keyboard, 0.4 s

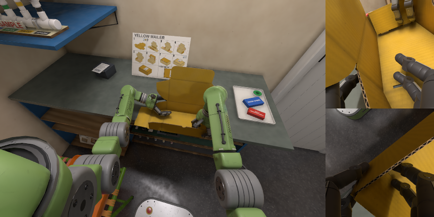R 205 623 372, 0 100 0, -66 0 75, 32, tips 18 -24 146, 18 24 147, -18 28 149, -18 -24 150. L 42 620 527, 93 34 -14, -27 37 -89, 51, tips 18 33 147, 18 -34 147, -18 -33 147, -18 33 147. Base. Head 14 50. Camera 1461, 0 77 64, 100 0 0

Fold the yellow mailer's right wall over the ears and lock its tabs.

R> d1 s1 x3 thumb 1 -11 2 L> r2 s2 i3 l1 x3 index 0 1 0 ring 0 0 -1
